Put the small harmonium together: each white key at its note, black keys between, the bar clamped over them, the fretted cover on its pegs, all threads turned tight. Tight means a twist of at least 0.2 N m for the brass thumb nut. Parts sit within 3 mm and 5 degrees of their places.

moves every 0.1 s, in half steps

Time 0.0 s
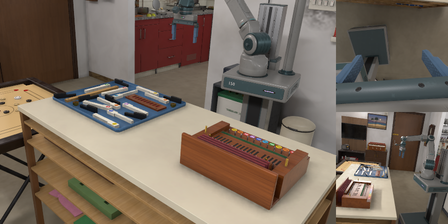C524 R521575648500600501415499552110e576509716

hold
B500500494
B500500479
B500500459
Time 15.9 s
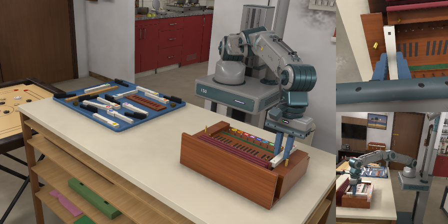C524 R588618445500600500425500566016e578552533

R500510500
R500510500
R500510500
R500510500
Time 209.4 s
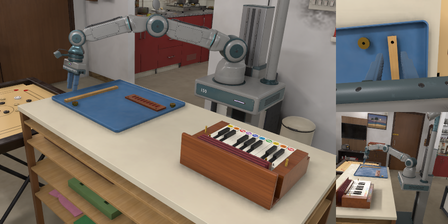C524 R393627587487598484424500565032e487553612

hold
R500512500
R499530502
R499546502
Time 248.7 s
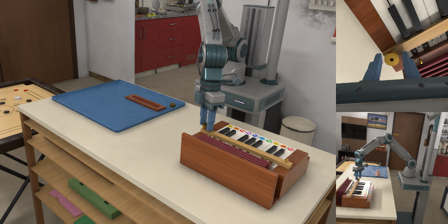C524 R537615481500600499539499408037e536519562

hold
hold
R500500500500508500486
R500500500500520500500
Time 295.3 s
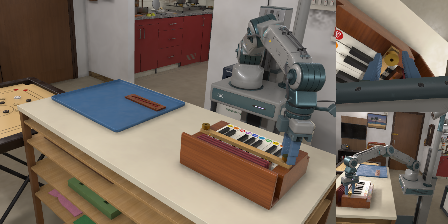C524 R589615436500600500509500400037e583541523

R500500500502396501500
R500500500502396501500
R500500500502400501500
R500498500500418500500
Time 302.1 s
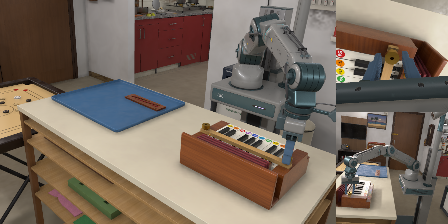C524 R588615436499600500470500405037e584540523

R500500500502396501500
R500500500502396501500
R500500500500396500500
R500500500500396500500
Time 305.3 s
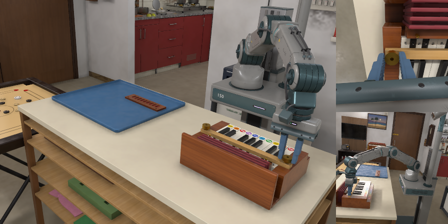C524 R589615436500600500425500566026e592540522

R498496499498596499500
R498496499498594499500
R499496502498594499500
R499496502497594501500
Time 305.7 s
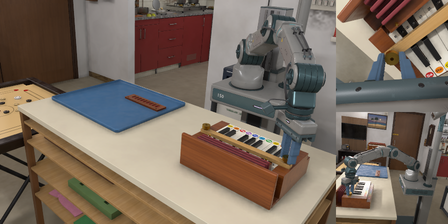C524 R589615436500600500487500599026e595540522

R499496502498594499500
R499496502498594499500
R499496502500594500500
R499496502500594500500
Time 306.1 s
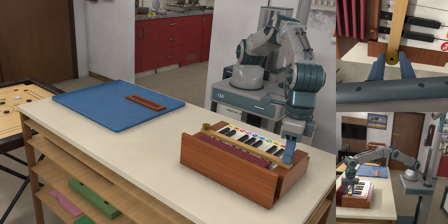C524 R589615436500600500554500584026e598540522

R499496502498594499500
R499496502498588499500
R499496502500572500500
R499496502500550500500
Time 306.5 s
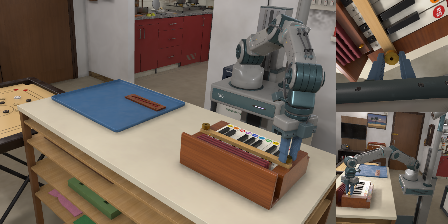C524 R589615436500600500592500539026e600541522

R499496502500524500500
hold
hold
R499496502500486500511
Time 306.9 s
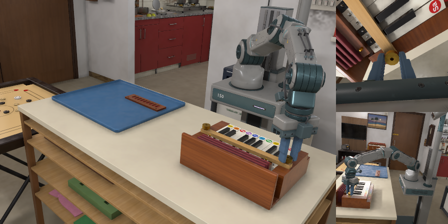C524 R589615436500600500594500533026e600541522

R499496502499468502500
R499498502501438503500
R502502501502410501500
R500502500502398501500
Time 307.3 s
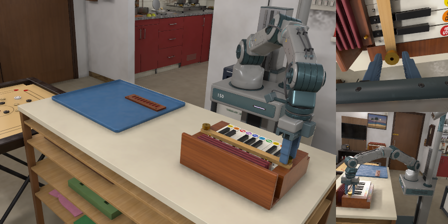C524 R589615436500600500564500577037e599540522

R499500502502396501500
R500498500502396501500
R500500500502398501500
R497500501502398501500
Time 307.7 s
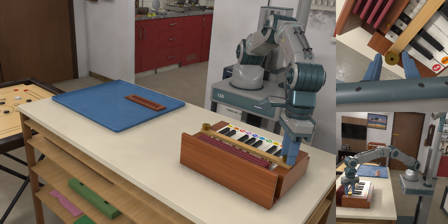C524 R589615436500600500501500600037e596540522

R499500502502396501500
R500500500502396501500
R500500500502396501500
R500500500502396501500
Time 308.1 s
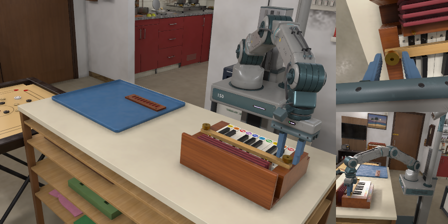C524 R589615436499600500423499564037e593540522

R499500502502398501500
R500500500502398501500
R500500500500396500500
R500502500500396500500
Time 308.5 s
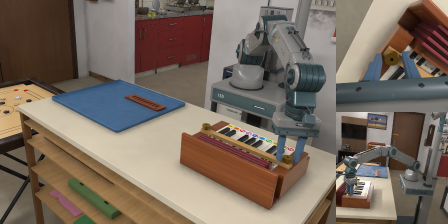C524 R589615436500600500400500492037e589540523

R499500502502396501500
R500500500502396501500
R500500500502396501500
R499500502502398501500
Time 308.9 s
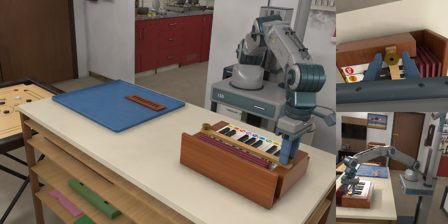C524 R589615436500600500428500431037e586540523

R500500500502398501500
R500500500500396500500
R498502499500396500500
R498500499499396502500
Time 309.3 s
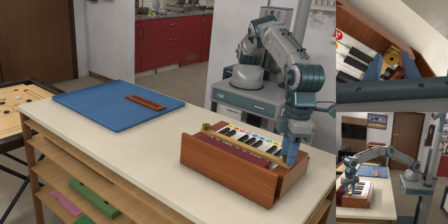C524 R588615436500600500507500400037e583541523

R500500500501396503500
R500498500502396501500
R500500500502400501500
R499502502500418500500
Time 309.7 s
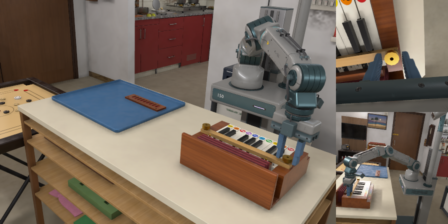C524 R588615436499600500574500432037e581543522

R499500502500440500500
R500498500500466500500
hold
hold
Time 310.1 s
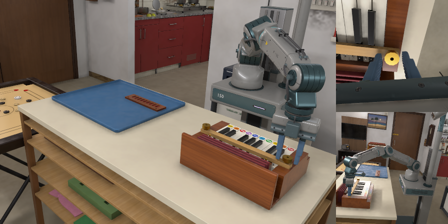C524 R588615436500600500586500450037e579543523

hold
R500500500500508500463
R500500500500520500500
R499500502500542500500
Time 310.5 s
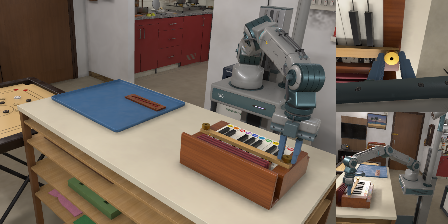C524 R588615436500600500580500440026e580543523

R499500502500570500500
R499500502498588499500
R500500500498594499500
R500500500498594499500
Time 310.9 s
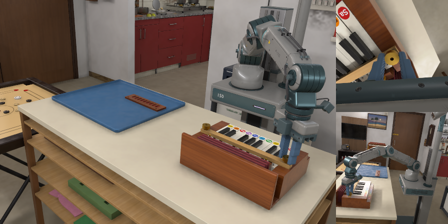C524 R588615436499600500527500404026e582542523

R500500500498594499500
R500500500498594499500
R500500500498594499500
R501498498498594499500
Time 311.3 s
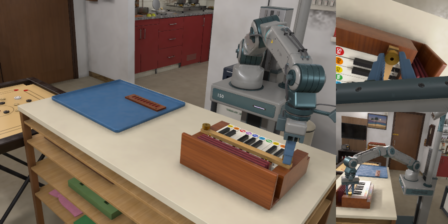C524 R588615436500600501458501409026e585541522

R501498498498594499500
R499498497498594499500
R499498497497594501500
R499498497497594501500
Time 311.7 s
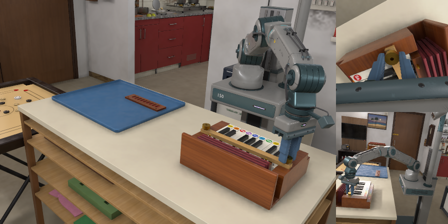C524 R589615436500600501409500458026e588541522

R498498499496594500500
R498498499496594500500
R498498499498594499500
R498498499500594500500
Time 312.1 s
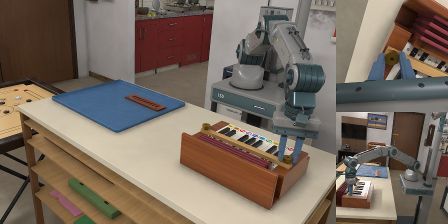C524 R589615436500600500402500519026e590540523

R498498499498594499500
R498498499498594499500
R498498499498594499500
R498498499498586499500
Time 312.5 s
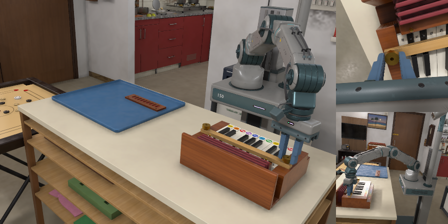C524 R589615436500600500444500583026e593540522

R497498498498574499500
R498498499498556499500
R498498499498542499500
R497498501500534500500
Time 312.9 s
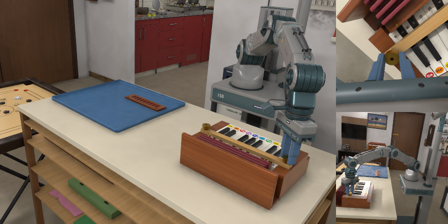C524 R589615436501600500481500598025e595540522

R497498501499532502500
R497498501499532502500
R497498501500532500500
R497498501500532500500
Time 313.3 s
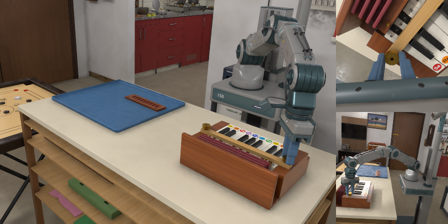C524 R589615436500600500505500600025e596540522

R497498501500532500500
R497498501498532499500
R499496502498532499500
R499496502499532502500
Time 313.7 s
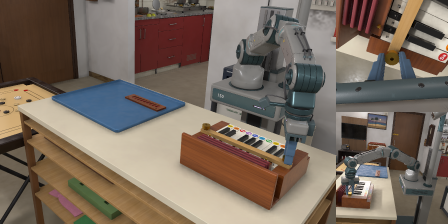C524 R589615436501600500530500596025e597540522

R499496502499530502500
R499496502500530500500
R499496502500532500500
R499496502498532499500
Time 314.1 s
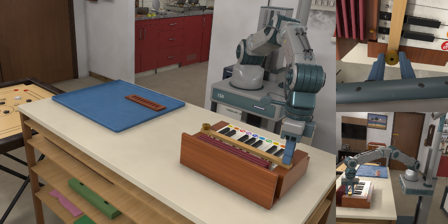C524 R589615436500600500549500587025e598540522

R499496502498532499500
R499498502500532500500
R499498502500532500500
R500498500500532500500
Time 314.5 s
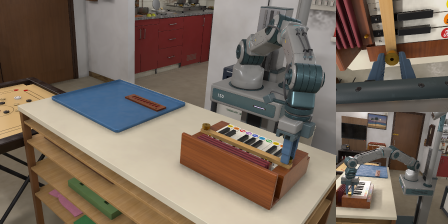C524 R589615436501600500570500571025e599540522

R500498500499534502500
R500498500499528502500
R500498500500518500500
R500498500500512500500
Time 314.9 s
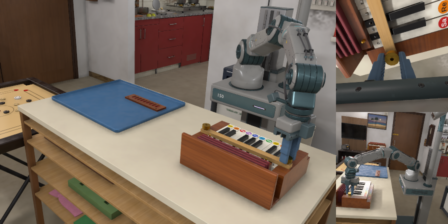C524 R589615436500600500581500558025e600541522

R500498500498512499500
R500498500498512499500
R499498502500512500500
R499498502499512502500
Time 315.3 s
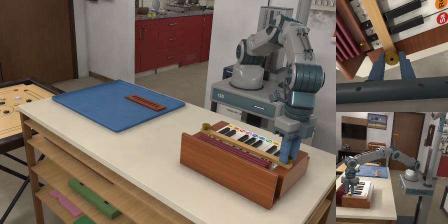C524 R589615436500600500585500552025e600541522

R500500500500496500500
hold
hold
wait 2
R500500500500498500510
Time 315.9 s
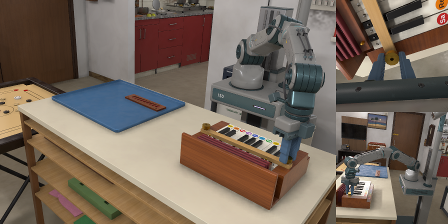C524 R589615436501600500584500554025e600541522

hold
hold
hold
R499492502
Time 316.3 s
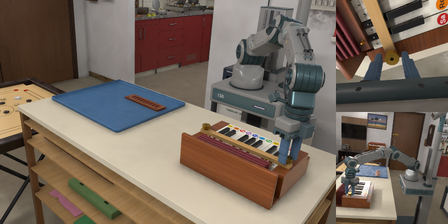C524 R589615436501600500584500555035e600541522

R499480502
R488470516500496500500
R469466542500486500500
R448470571500476500500
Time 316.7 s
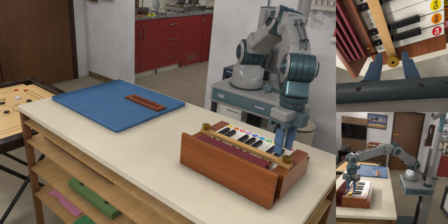C524 R585609442501600500580500561035e599533525

R434484593500470500500
R426496602500466500500
R425500604502464501500
R425500604502466501503
